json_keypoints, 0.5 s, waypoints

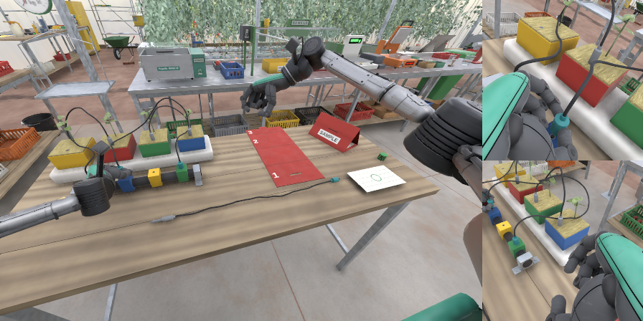R 596 -205 1107, -29 40 -87, 82 57 -1, 17, tips 17 25 106, 17 70 107, 6 43 74, -10 40 66, -22 39 60. L 639 210 945, 72 -39 -58, -49 -87 -3, 5, tips 18 -33 106, 19 -60 107, 6 -45 63, -11 -43 55, -22 -41 51. Base. Head -16 35. Camera 121 -25 1351, 74 -23 -64, -28 -96 2
{"right": {"points": [630.9, -253.8, 1211.3, 581.0, -215.8, 1107.4, 611.3, -194.7, 1107.1], "thumb": [17.0, 24.7, 106.3], "index": [16.9, 69.9, 107.4], "middle": [6.4, 43.4, 74.0], "ring": [-9.9, 39.7, 66.4], "little": [-21.5, 38.8, 59.5]}, "left": {"points": [553.1, 256.8, 1014.7, 632.9, 199.4, 944.7, 645.4, 221.3, 945.5], "thumb": [17.9, -32.5, 106.0], "index": [18.5, -60.0, 107.3], "middle": [6.4, -45.5, 62.8], "ring": [-10.6, -43.2, 55.3], "little": [-22.1, -41.5, 50.8]}, "base": [0.0, 0.0, 0.000], "head": [-0.283, 0.612]}

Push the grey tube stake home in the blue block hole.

{"right": {"points": [631.0, -254.4, 1211.9, 580.8, -216.5, 1108.0, 611.7, -195.0, 1107.7], "thumb": [17.2, 23.9, 107.0], "index": [16.6, 69.2, 107.5], "middle": [5.7, 43.4, 74.5], "ring": [-9.9, 39.8, 65.7], "little": [-21.3, 38.8, 59.6]}, "left": {"points": [553.1, 256.7, 1004.6, 634.2, 201.6, 934.8, 644.1, 219.0, 935.4], "thumb": [18.1, -36.6, 103.9], "index": [19.5, -51.7, 102.8], "middle": [6.5, -44.7, 62.5], "ring": [-10.1, -42.9, 55.3], "little": [-21.6, -41.4, 51.1]}, "base": [-0.2, -0.1, -0.001]}
